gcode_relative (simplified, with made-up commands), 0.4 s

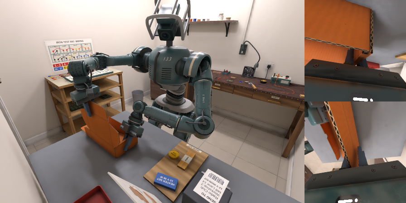R 545 -43 200, -7 0 -100, 100 7 -7, 15. L 479 95 33, 58 3 -82, -6 100 -1, 9. Base. Camera 789 575 551, -65 -62 -44, -69 73 0

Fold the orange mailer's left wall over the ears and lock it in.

T1 G91 G1 X2.0 Y-13.9 Z11.6 A0.8 B-1.5 C-1.0 S42.4
T2 G91 G1 X-0.4 Y0.1 Z-1.6 A0.0 B0.0 C0.0 S0.0
